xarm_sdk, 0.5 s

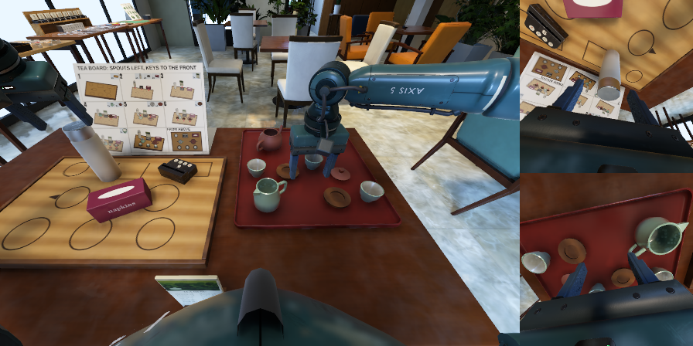R 461 -122 857, -1 -1 -100, -7 100 -1, 74. L 496 430 975, 34 9 -94, -25 97 0, 79. Base. Head 0 43. Camera 112 0 1179, 73 0 -68, 0 -100 0
right.set_servo_cartesian([460.8, -122.3, 857.1, -179.6, -0.5, -176.0])
right.set_gripper_position(574)
left.set_servo_cartesian([496.2, 430.4, 975.5, 179.7, 20.5, -165.4])
left.set_gripper_position(613)
base.move(0.0, 0.0, 0.0)
head.move(0.1, 42.9)

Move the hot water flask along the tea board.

right.set_servo_cartesian([460.6, -122.3, 857.0, -179.7, -0.5, -176.0])
left.set_servo_cartesian([496.0, 430.1, 975.8, 179.7, 20.5, -165.4])
base.move(15.5, 15.5, 0.1)
head.move(-0.1, 42.8)
